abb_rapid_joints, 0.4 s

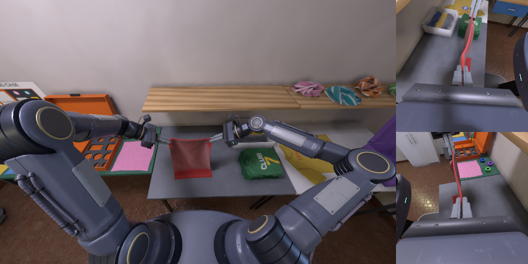R joints 52 55 74 105 -26 46 -63, 467 -72 321, 7 82 -57, 100 -8 1, 3. L joints -8 25 -27 106 48 63 -125, 457 152 322, 13 -76 -64, -99 -17 0, 3. Torso joints 592. Base. Head 0 48. Camera 52 0 844, 67 0 -74, 0 -100 0
T_ROB_R: MoveAbsJ [52.2,55.2,74.4,104.8,-25.6,45.7,-63.0], vmax, fine, tool0;
T_ROB_R: g_MoveTo 3.0;
T_ROB_L: MoveAbsJ [-8.2,24.6,-26.8,105.6,47.6,63.3,-124.9], vmax, fine, tool0;
T_ROB_L: g_MoveTo 2.8;
Set_torso [591.6];
Set_base [0.0,0.0,0.0];
Set_head [0.1,47.9];

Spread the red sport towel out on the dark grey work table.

T_ROB_R: MoveAbsJ [47.5,58.9,66.3,100.6,-28.8,38.7,-60.4], vmax, fine, tool0;
T_ROB_R: g_MoveTo 0.0;
T_ROB_L: MoveAbsJ [-4.2,33.3,-24.6,102.0,55.9,58.0,-126.4], vmax, fine, tool0;
T_ROB_L: g_MoveTo 0.0;
Set_base [0.1,-0.2,0.0];
Set_head [0.3,47.9];
